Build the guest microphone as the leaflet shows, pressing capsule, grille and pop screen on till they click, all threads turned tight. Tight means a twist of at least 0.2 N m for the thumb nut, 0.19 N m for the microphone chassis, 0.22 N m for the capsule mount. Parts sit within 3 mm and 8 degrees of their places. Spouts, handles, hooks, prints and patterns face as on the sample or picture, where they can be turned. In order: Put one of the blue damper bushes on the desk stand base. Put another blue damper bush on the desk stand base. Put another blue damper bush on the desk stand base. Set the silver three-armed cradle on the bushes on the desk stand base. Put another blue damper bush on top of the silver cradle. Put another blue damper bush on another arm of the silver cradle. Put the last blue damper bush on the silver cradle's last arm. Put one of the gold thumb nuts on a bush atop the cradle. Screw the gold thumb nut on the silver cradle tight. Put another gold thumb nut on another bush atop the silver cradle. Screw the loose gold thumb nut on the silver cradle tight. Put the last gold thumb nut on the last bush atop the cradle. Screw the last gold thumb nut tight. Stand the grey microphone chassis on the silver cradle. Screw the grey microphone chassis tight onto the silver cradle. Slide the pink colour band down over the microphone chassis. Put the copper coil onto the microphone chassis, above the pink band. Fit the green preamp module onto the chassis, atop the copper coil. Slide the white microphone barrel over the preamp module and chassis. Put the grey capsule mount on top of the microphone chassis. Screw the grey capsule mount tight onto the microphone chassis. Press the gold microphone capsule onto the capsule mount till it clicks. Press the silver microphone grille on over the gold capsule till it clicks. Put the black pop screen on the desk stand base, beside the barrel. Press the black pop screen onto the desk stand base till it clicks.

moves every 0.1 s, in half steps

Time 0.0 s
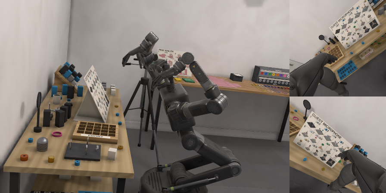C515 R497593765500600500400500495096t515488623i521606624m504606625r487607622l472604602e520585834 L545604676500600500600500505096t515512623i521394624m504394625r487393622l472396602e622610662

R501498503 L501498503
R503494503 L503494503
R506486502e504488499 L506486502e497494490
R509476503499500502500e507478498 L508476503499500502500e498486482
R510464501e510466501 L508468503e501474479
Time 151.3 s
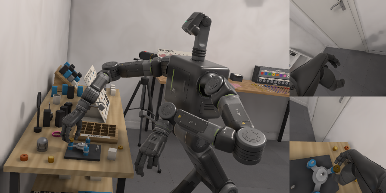C515 R438654585500600501441501420031t515524624i524570626m507569625r490541565l478540559e469589679 L521638506500600500552500586045t515483624i524423626m507424626r490460566l478461560e600594485

R496496501498432500500
R498496502498438500500r500500501l501499501
R500498502498440500500
R498498502498440500500
R500498502500436500500
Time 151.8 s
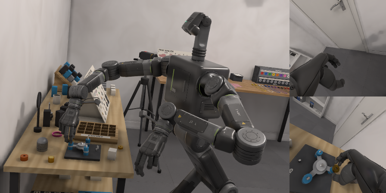C515 R438654585500600500492500400031t515524624i524570626m507569625r490540566l479539560e469588679 L521638506500600500552500586045t515483624i524423626m507424626r490460566l478461560e600594485

R502498500500428500500
R502498500500420500500
R502498500500414500500
R502498500500424500500e499500421
R502498502500440500500
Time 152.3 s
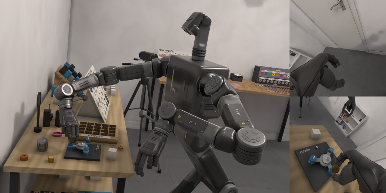C515 R438654585501600500556500417031t515524624i524570626m507569625r490540566l479539560e468592664 L520638505500600500552500586045t515483624i524423626m507424626r490460566l478461560e600594485

R500496502500466502500
hold
R501498504
hold
hold
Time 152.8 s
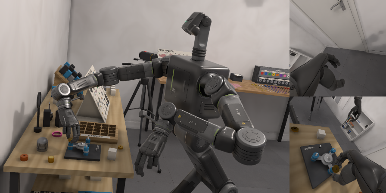C515 R438654585500600500564500423031t515524624i524570626m507569625r490540566l479539560e468591659 L521638506500600500552500586045t515483624i524423626m507424626r490460566l478461560e600594485

hold
hold
hold
R499500504
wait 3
R502496502500494500500t500505500i500494500m500495500
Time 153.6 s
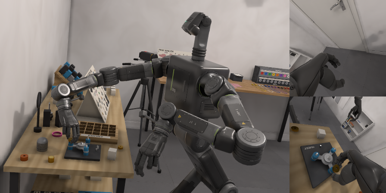C515 R438654585500600500564500423031t515524624i524570626m507569625r490540566l479539560e468591659 L521638506500600500552500586045t515483624i524423626m507424626r490460566l478461560e600594485

R502496502500490500500
R502496500500492500500t500505500i500494500m500495500
R502498502t500502500i499498500m500499500
Rt501509497i499496498m499497498r500500498l500500498
R502498502500502500500t501516495i499493497m499494497r500500497l500500497
